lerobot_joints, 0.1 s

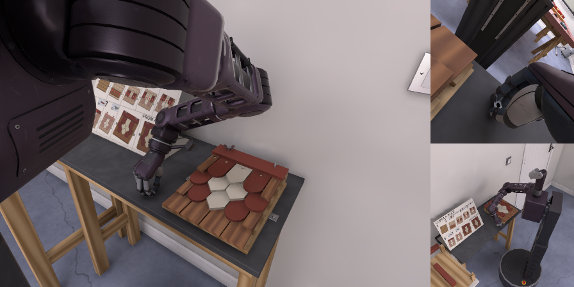R joints 65 25 -108 86 108 -65 -105, 334 -42 12, 0 0 -100, -92 39 0, 6, tips 13 29 104, 20 49 105, 4 48 105, -8 34 53, -17 34 47. Torso joints 766. Base. Camera -153 -272 475, 86 11 -50, 16 -98 6
{"j1.pos": 64.9, "j2.pos": 25.3, "j3.pos": -108.3, "j4.pos": 86.3, "j5.pos": 107.5, "j6.pos": -65.4, "j7.pos": -105.4, "grip.pos": 8, "thumb_x.pos": 13.1, "thumb_y.pos": 29.3, "thumb_z.pos": 103.9, "index_x.pos": 19.9, "index_y.pos": 48.5, "index_z.pos": 105.4, "middle_x.pos": 4.4, "middle_y.pos": 47.7, "middle_z.pos": 104.9, "ring_x.pos": -8.4, "ring_y.pos": 34.3, "ring_z.pos": 52.6, "little_x.pos": -17.5, "little_y.pos": 33.6, "little_z.pos": 47.2, "t1.pos": 766.3, "forward.pos": 0.0, "left.pos": 0.0, "turn_left.pos": 0.0}

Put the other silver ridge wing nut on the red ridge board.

{"j1.pos": 64.9, "j2.pos": 25.3, "j3.pos": -108.3, "j4.pos": 86.2, "j5.pos": 107.5, "j6.pos": -65.3, "j7.pos": -105.5, "grip.pos": 0, "thumb_x.pos": 14.3, "thumb_y.pos": 42.7, "thumb_z.pos": 98.9, "index_x.pos": 18.1, "index_y.pos": 40.5, "index_z.pos": 102.5, "middle_x.pos": 4.3, "middle_y.pos": 41.5, "middle_z.pos": 102.2, "ring_x.pos": -8.4, "ring_y.pos": 34.3, "ring_z.pos": 51.3, "little_x.pos": -17.6, "little_y.pos": 33.5, "little_z.pos": 45.7, "t1.pos": 766.3, "forward.pos": 0.1, "left.pos": 0.0, "turn_left.pos": 0.0}
